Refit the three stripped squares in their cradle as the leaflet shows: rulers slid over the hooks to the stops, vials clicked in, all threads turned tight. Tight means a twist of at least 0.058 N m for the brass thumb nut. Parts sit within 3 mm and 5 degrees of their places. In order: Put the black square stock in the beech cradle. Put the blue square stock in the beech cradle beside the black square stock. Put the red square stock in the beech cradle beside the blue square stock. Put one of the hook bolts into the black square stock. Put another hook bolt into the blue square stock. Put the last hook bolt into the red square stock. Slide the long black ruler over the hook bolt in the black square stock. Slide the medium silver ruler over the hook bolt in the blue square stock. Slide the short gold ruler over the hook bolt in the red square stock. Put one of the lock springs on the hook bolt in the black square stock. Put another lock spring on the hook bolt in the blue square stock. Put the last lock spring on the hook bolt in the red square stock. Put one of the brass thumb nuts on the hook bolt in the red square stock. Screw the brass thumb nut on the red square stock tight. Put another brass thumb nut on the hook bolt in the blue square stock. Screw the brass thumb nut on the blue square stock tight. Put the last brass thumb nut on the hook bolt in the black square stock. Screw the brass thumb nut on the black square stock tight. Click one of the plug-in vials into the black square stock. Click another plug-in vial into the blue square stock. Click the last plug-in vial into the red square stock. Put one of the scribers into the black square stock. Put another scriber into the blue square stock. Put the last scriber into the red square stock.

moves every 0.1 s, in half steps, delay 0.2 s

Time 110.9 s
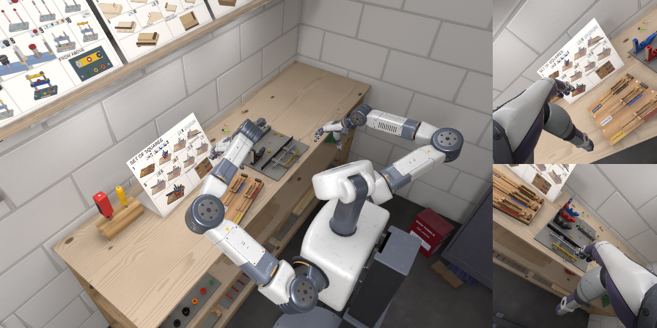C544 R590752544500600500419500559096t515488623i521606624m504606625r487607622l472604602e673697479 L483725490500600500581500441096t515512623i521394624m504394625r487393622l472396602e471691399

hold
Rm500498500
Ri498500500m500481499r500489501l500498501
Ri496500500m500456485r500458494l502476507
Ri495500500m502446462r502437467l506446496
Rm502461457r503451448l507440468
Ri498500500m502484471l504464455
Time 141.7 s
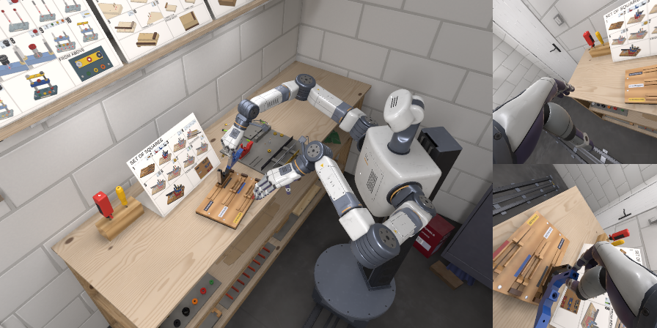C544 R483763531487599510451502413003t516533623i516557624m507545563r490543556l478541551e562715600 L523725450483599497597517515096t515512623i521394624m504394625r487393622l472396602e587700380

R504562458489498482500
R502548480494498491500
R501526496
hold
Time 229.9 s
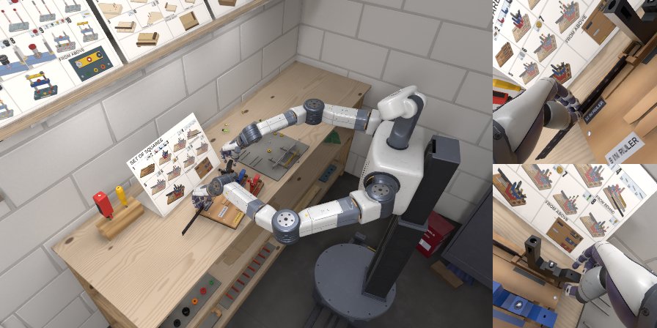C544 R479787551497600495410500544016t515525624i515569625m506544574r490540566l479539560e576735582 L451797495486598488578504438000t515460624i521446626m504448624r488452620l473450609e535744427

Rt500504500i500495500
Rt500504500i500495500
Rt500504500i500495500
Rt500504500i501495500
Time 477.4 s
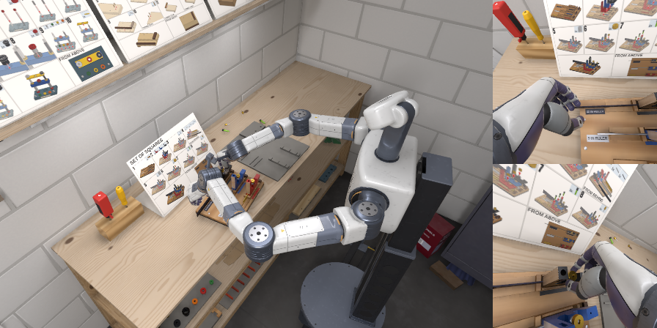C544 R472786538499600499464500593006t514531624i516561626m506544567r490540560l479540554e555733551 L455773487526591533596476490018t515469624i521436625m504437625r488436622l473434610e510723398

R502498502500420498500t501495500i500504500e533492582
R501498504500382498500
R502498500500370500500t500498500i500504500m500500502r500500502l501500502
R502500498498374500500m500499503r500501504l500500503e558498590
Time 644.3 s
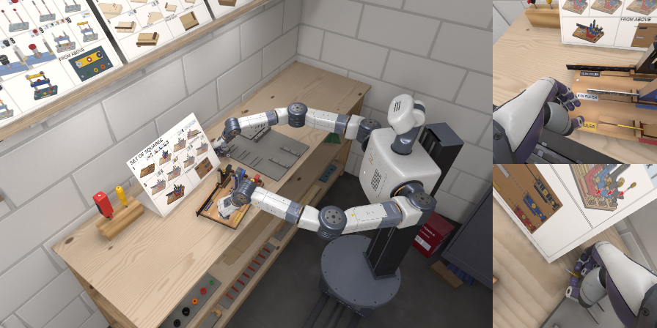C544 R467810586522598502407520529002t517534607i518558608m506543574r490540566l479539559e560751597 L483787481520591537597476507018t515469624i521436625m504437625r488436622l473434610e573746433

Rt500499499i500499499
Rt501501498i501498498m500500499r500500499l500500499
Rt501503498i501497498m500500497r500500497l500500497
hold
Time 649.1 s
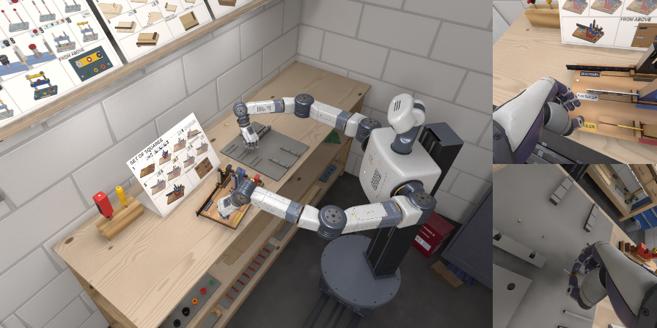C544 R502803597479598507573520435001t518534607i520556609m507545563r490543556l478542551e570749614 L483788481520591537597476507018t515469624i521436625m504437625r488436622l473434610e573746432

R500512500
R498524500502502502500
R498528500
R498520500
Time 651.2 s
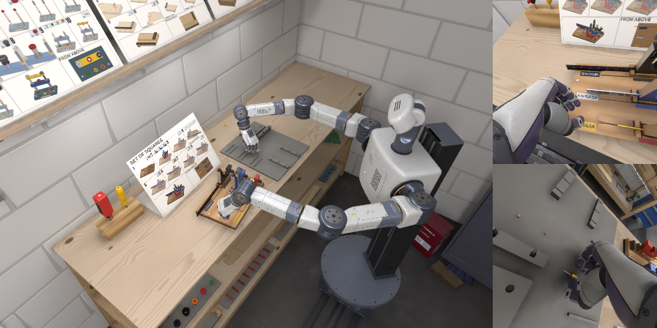C544 R501807597478597508573521435011t518529607i517568608m507543573r490540565l478540557e570750614 L483788481520591537597476507018t515469624i521436625m504437625r488436622l473434610e573746432

R500474500
Ri500498500l501500501
Rl501500501
hold
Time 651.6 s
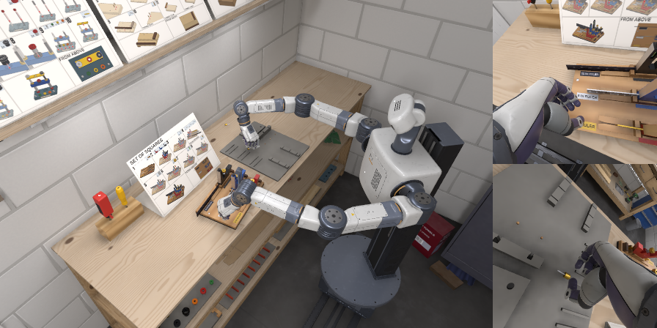C544 R502800597478597508573522435010t518529607i517565608m507543574r490540566l478540559e571748615 L483787481520591537597476507018t515469624i521436625m504437625r488436622l473434610e573746432

R500500500500502500500t500497500i500503500l500499501
R500498500498514500500
R500496500496532499500e513496519
R500496500494552501500
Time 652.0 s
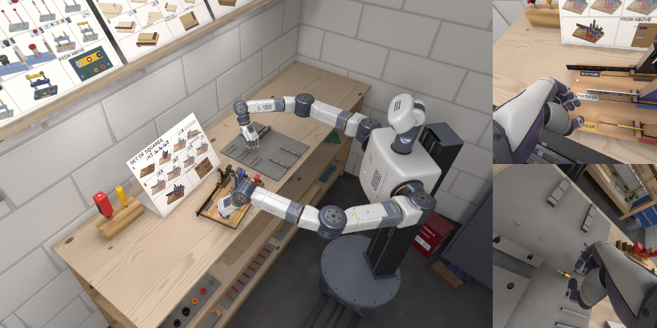C544 R501800597478597508571521432012t518527607i518567608m507543574r490540566l479539560e571748615 L483787481520591537597476507018t515469624i521436625m504437625r488436622l473434610e573746432

R502496502494564501500
R504498503493570503500
R502496502493572503500
R502496500493572505500e550498548
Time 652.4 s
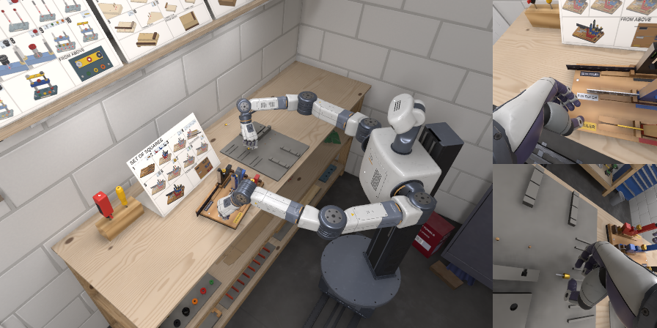C544 R502799597482598512539519410013t518527607i518567608m507543574r490540566l478539560e577749622 L483788481520591537597476507018t515469624i521436625m504437625r488436622l473434610e573746432

R502496500493572505500
R504498503495572507500
R504498503495572507500
R502498502495572507500
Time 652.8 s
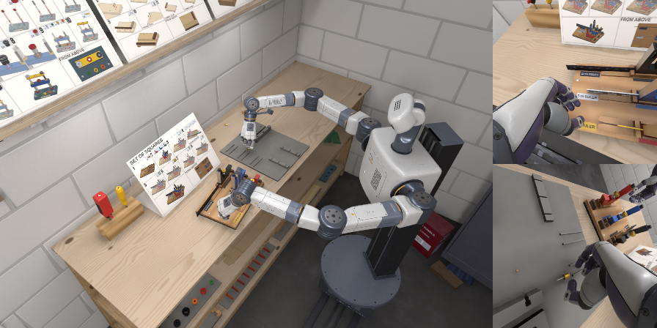C544 R502799598486598517492516402013t518527607i518567608m507543574r490540566l478539560e586748630 L483787481520591537597476507018t515469624i521436625m504437625r488436622l473434610e573745432

R502498500495572507500
R502498500497572507500
R502498500499572508500
R502498502500572508500e522488512 Le502500500
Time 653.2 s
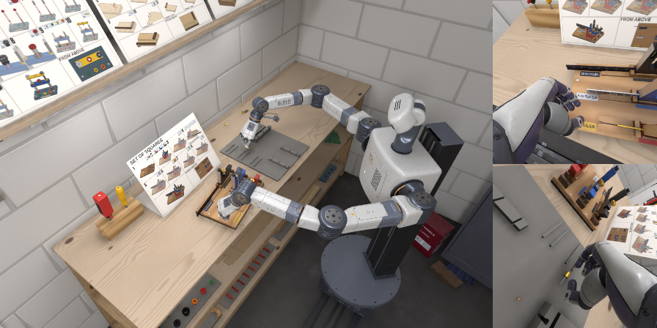C544 R503799598490598520446512417013t518527607i518567608m507543574r490540566l478539560e595748636 L483788481520591537597476507018t515469624i521436625m504437625r488436622l473434610e573745432

R502498502501572506500
R500498500501574506500
R500498500501574506500
R500500502503574507500
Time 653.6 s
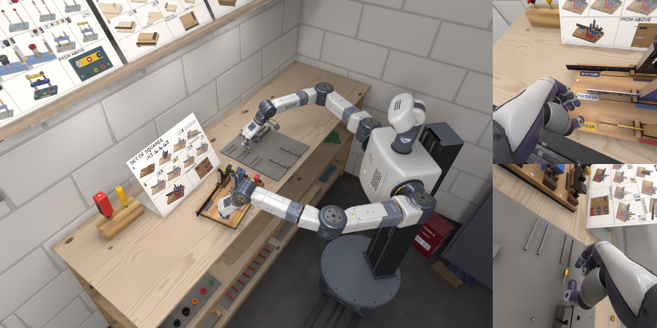C544 R503798599496597524413509451013t518527607i518567608m507543574r490540566l478539560e598747638 L483787481520591537597476507018t515469624i521436625m504437625r488436622l473434610e573745432

R500498502505572507500
R500498502505572507500
R500498502505574505500e458492474 Le500500502
R500500502506574503500
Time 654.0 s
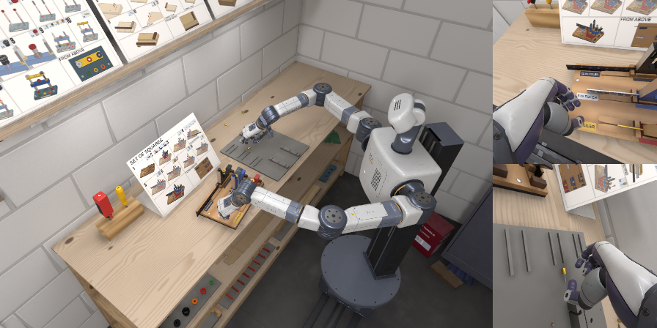C544 R504798599504597526400505497013t518527607i518567608m507543574r490540566l478539560e594747636 L483788481520591537597476507018t515469624i521436625m504437625r488436622l473434610e573745432

R500500502507572503500
R500500502508568501500
R500500502508564500500
R500502502506550499500
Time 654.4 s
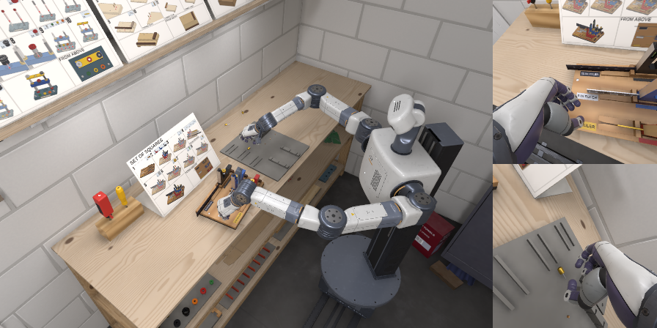C544 R504798600514596525410501544013t518527607i518567608m507543574r490540566l478539560e585746629 L483788481520591537597476507018t515469624i521436625m504437625r488436622l473434610e573745432

R500504500504536499500
hold
hold
R502500500500500500500
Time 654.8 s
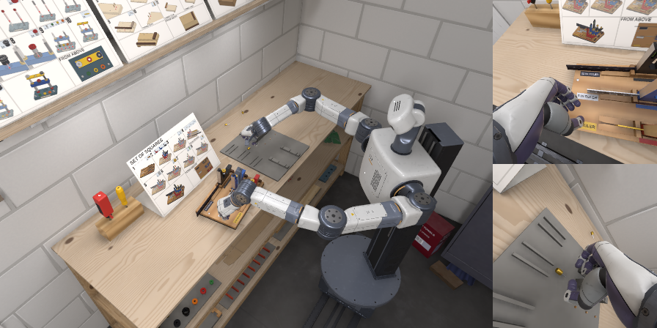C544 R504798600520595523425500566013t518527607i518567608m507543574r490540566l478539560e579746624 L483788481520591537597476507018t515469624i521436625m504437625r488436622l473434610e573745432

hold
hold
R496510499507500493500
R494520499517500485500
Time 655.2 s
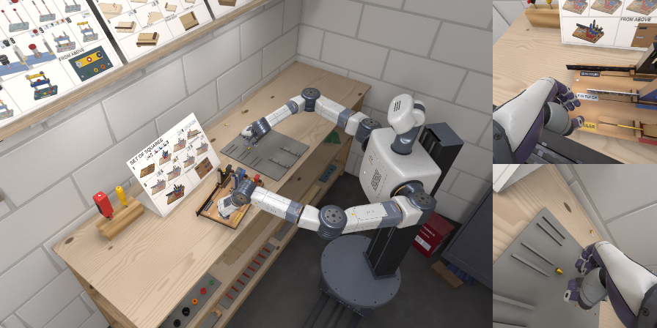C544 R504798600520595523425500566013t518527607i518567608m507543574r490540566l478539560e579746624 L483788481520591537597476507018t515469624i521436625m504437625r488436622l473434610e573745432

R492528499522500480500
R492528499522500480500e462500456
R494528499522500482500
R494526499521500484500
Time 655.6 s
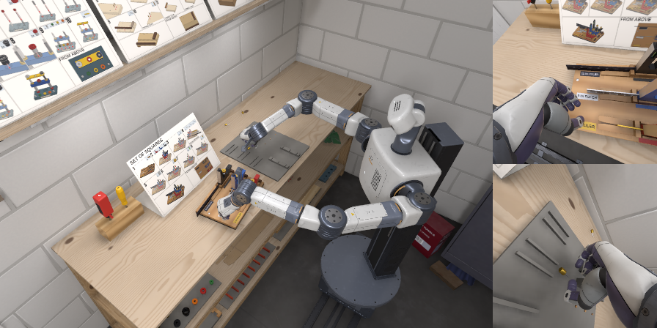C544 R503802600531589534425500566013t518527607i518567608m507543574r490540566l478539560e573747618 L483788481520591537597476507018t515469624i521436625m504437625r488436622l473434610e573745432

R496522499514500488500
R498518500
R500514500
R502512500
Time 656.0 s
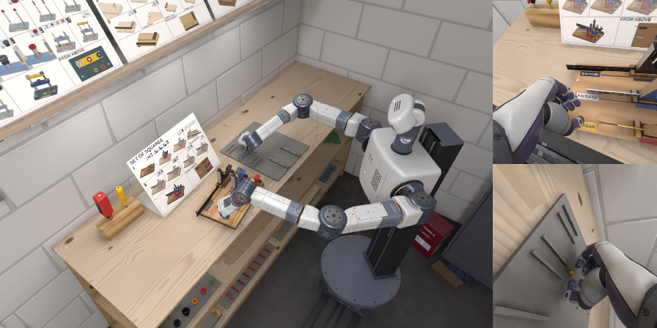C544 R503806600538582543425500566013t518527607i518567608m507543574r490540566l478539560e569748612 L483788481520591537597476507018t515469624i521436625m504437625r488436622l473434610e573745432

R500508500
hold
hold
Rt500505500i500495500
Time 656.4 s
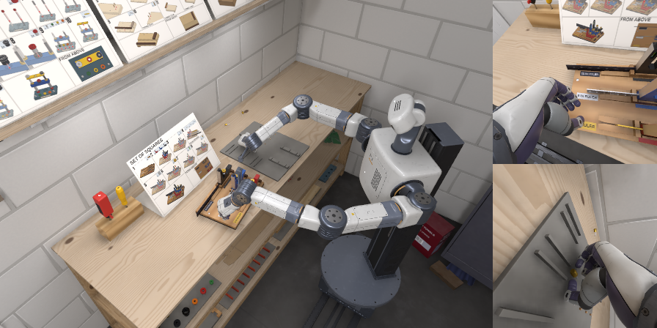C544 R503807600538582543425500566013t517527606i517567608m507543574r490540566l478539560e569749612 L483787481520591537597476507018t515469624i521436625m504437625r488436622l473434610e573745432

hold
hold
Ri500495500
Rt500501500
Rt500502500i500495500
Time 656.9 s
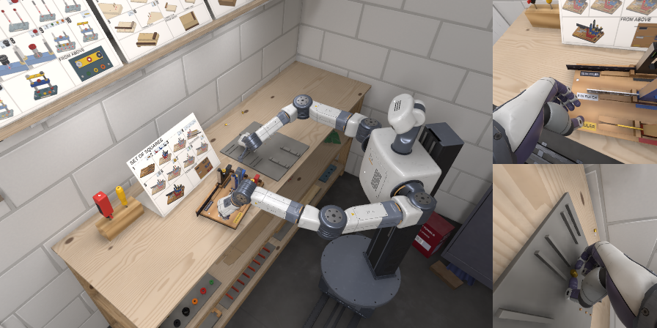C544 R503807600538582543425499566007t517531606i518563608m507543574r490540566l478539560e569749612 L483787481520591537597476507018t515469624i521436625m504437625r488436622l473434610e573745432

Rt500503500i500495500
Rt500503500
Rt500503500i500495500
Rt500500499i500499499l500500499
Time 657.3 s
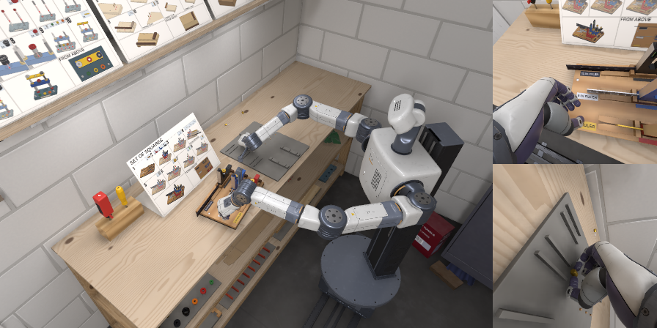C544 R503807600537582543425499566002t517534606i518558608m507543574r490540566l478539560e569749612 L483787481520591537597476507018t515469624i521436625m504437625r488436622l473434610e573745432

Rt501502498i501497498m500500498r500501498l501501498
Rm500500497r500500497l501500497
Rt501503499i501497499m500500497r500500497l501500497
Rm500500497r500500497
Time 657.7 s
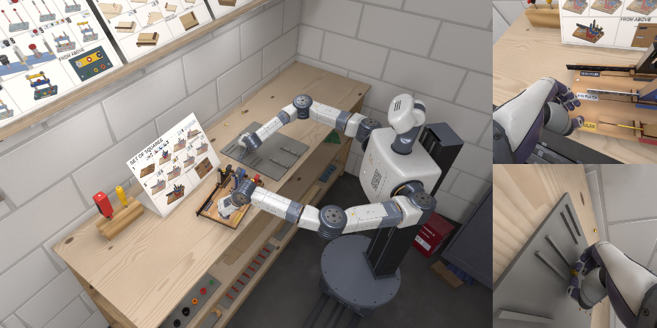C544 R503808600538582543425500566001t517534606i519557607m507544573r490541565l479539559e569749612 L483787481520591537597476507018t515469624i521436625m504437625r488436622l473434610e573745432

R500502498i500496499m500500497r500500497l500500498
R500496498m500500497r500500497l500500498
R500488498m500500497r500500497l500501498
R500474500m500500497r500501498l500501498
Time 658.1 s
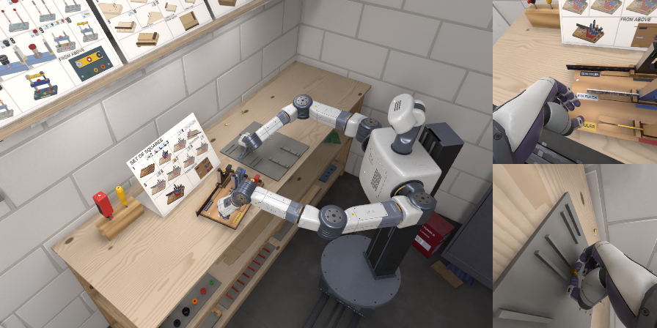C544 R503807600538582543425500566001t518535606i519557607m507544569r490540561l479539555e569749612 L483787481520591537597476507018t515469624i521436625m504437625r488436622l473434610e573745432

R500466500t500502499i500498499m500501499l500501499
R500472500m500500501r499501500
Rr499501501l500500501
hold
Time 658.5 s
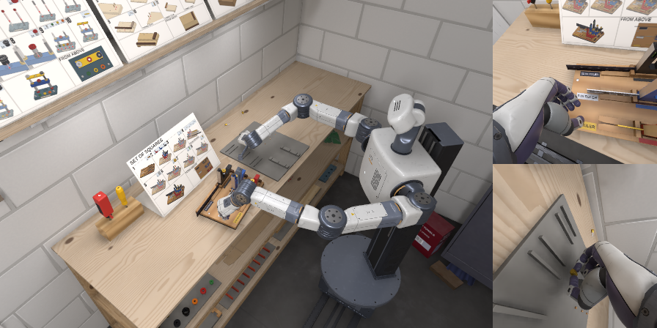C544 R503803600538582543425500566001t518534606i519557607m507544566r490541559l479540553e569747612 L483787481520591537597476507018t515469624i521436625m504437625r488436622l473434610e573745432

hold
hold
R496484489493500507500m500500501
R488468475483500515500t501504498i501496498m500501500r500500499l501500499
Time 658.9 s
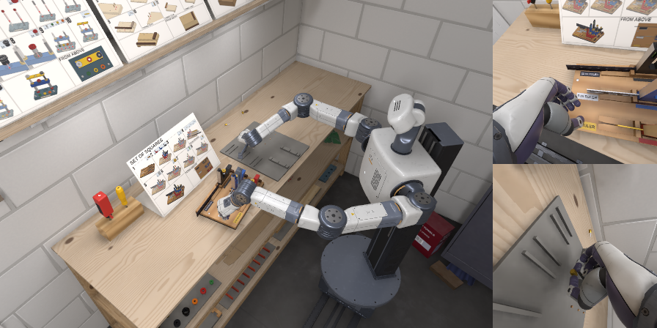C544 R503802600538582543425500566001t518534606i519557607m507544567r490542560l478540554e569747612 L483788481520591537597476507018t515469624i521436625m504437625r488436622l473434610e573745432

R480456457470500527500t500504498m500501498r500501498l501501498
R474458444461500533500m500500497
R471460438456500538500m500500497r500501498l500501498e518488522
R472466436454500540500i501496498r500501498
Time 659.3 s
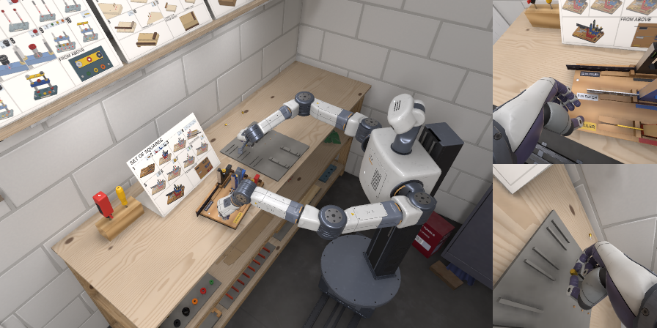C544 R499795592524593528425500566001t517535606i519557607m507544565r490542558l479541553e571745615 L483788481520591537597476507018t515469624i521436625m504437625r488436622l473434610e573745432

R470470435454500540500t501505499i501495498m500501499
R470472433454500540500t501504499
R470476435454500540500t501505498
R472480436454500540500t501506497i501494496m500500499
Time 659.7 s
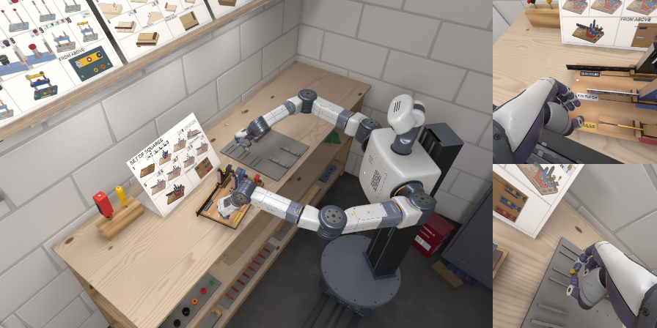C544 R492789578498600498425500566001t517535606i519556608m507545563r490543556l478542551e574745619 L483787481520591537597476507018t515469624i521436625m504437625r488436622l473434610e573746433

R470482435454500540500t501507497i501493496
R470486435454500540500t501508496i501492495
R468490435453500542500t501509496i501491495
R470494435453500542500e507528505
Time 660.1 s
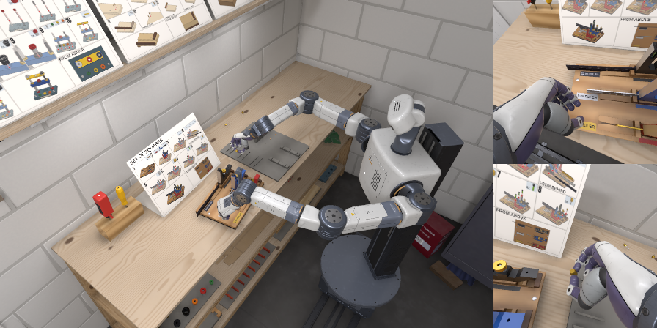C544 R485785564472591468425500566000t518535606i519556607m507545563r490543556l478542551e577749622 L483787481520591537597476507018t515469624i521436625m504437625r488436622l473434610e573746433

R471498438456500538500
R473502440458500537500
R478512453468500529500
R486518469480498519500
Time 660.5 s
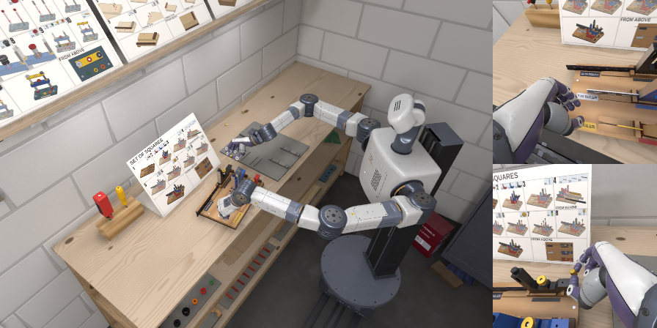C544 R478784551451567445425500566000t517535606i519556608m507545562r490543556l478542551e577756622 L483787481520591537597476507018t515469624i521436625m504437625r488436622l473434610e573745432

R492512486490500508500
R499506496495500503500t501506497i501493496r500500499
Rt501503499i501496498l500500499
hold
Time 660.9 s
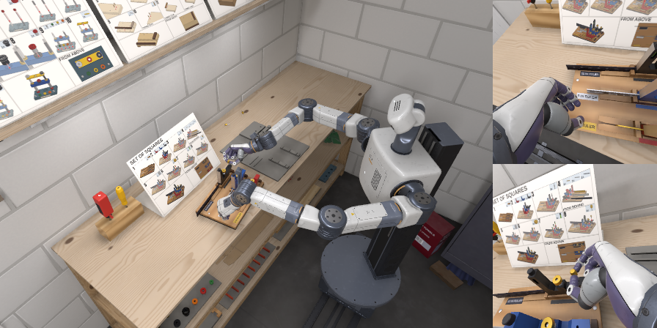C544 R476786547446557438425500566000t517535606i519556608m507545562r490543556l478542551e577760621 L483788481520591537597476507018t515469624i521436625m504437625r488436622l473434610e573745432

hold
R498506502500500498500
R496512501498500498500
R496514501498500498500
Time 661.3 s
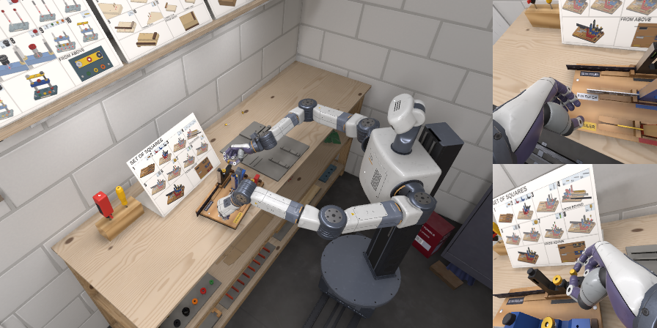C544 R476786547446557438425500566001t518535606i519556608m507545562r490543556l478542550e577760621 L483788481520591537597476507018t515469624i521436625m504437625r488436622l473434610e573745432

R496510499
R498506500
R500506500
R502506500
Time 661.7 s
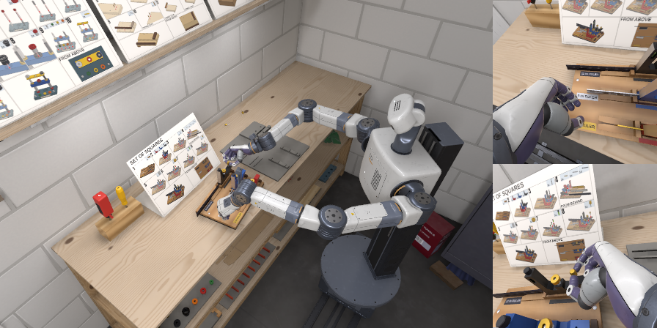C544 R476788547447557438425502566001t518535606i519556608m507545562r490543556l478542550e577761620 L483788481520591537597476507018t515469624i521436625m504437625r488436622l473434610e573745432

hold
hold
hold
R500510500
R500518500
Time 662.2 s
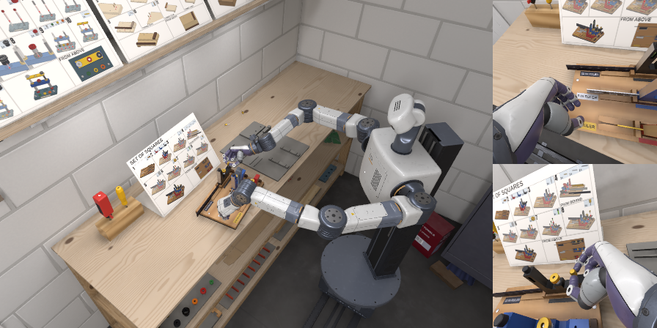C544 R476789547447557438425502566001t518535606i519556608m507545562r490543556l478542550e577761620 L483788481520591537597476507018t515469624i521436625m504437625r488436622l473434610e573745432

R500518500
R500510500
R500504500
R500502500
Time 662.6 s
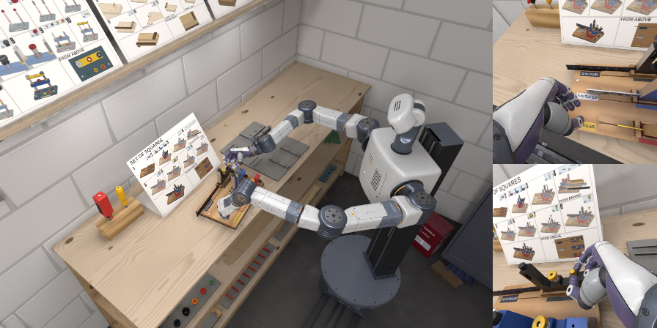C544 R476792547447557438425502566001t518535606i519556608m507545562r490543556l478542550e577763620 L483788481520591537597476507018t515469624i521436625m504437625r488436622l473434610e573745432

hold
hold
Rt500502499i500498498
Rt499500500i500499500
Rt500498500i500502500
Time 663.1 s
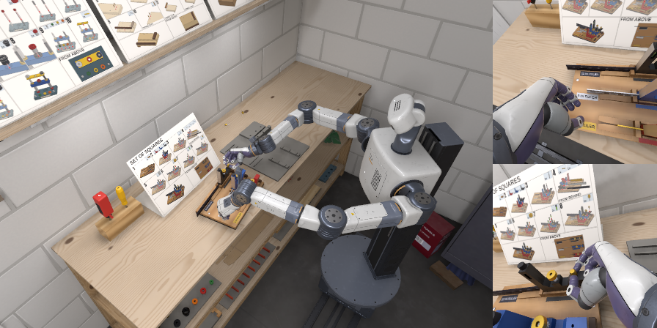C544 R476792547447557438425502566001t518535606i519556608m507545562r490543556l478542550e577763620 L483788481520591537597476507018t515469624i521436625m504437625r488436622l473434610e573745432

Rt500495501i500504500
Rt500492500i499510500m500499503r500499502l500499501
Rt500493500m500499507r500498506l500499503
Rt500497500i499505500m500498507r500499504l501498506
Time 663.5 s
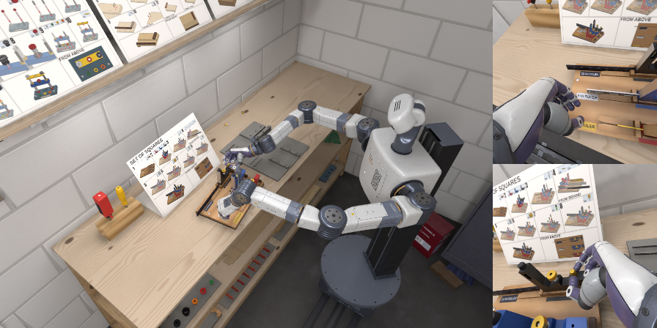C544 R476792547447557438425502566006t517531607i519560608m507545563r490543556l478542550e577763620 L483788481520591537597476507018t515469624i521436625m504437625r488436622l473434610e573745432

Rt500501500m499500506
R500496500m499500505r500499505
R500488500t500501500l500500502
R500480500m500500502r500499504
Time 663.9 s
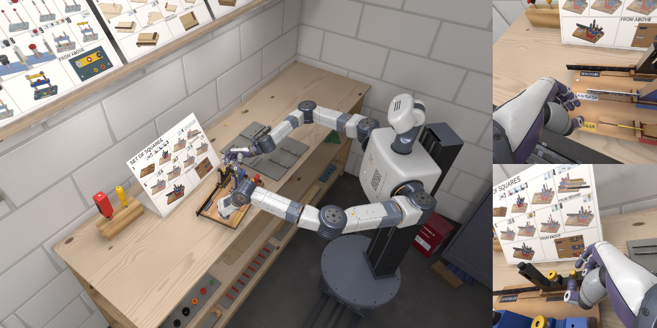C544 R476792547447557438425502566013t517527607i517567608m506543571r490541560l478539556e577763620 L483788481520591537597476507018t515469624i521436625m504437625r488436622l473434610e573745432

R500472500r500500502l500500502
R500476500e498482502
R500486500e496486499
Rl501500501
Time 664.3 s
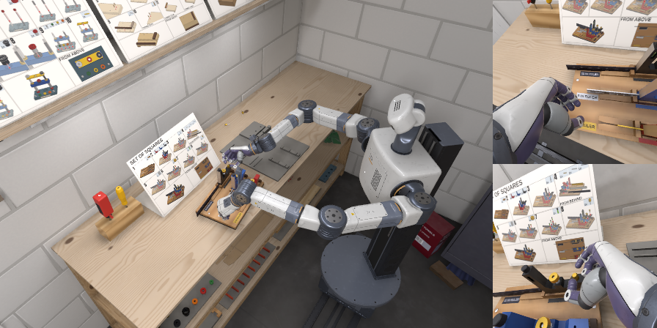C544 R476788547447557438425502566012t517528607i517567608m506543574r490540566l478539558e577761621 L483788481520591537597476507018t515469624i521436625m504437625r488436622l473434610e573745432

hold
hold
R505480515502502498500
R512458533505506497500
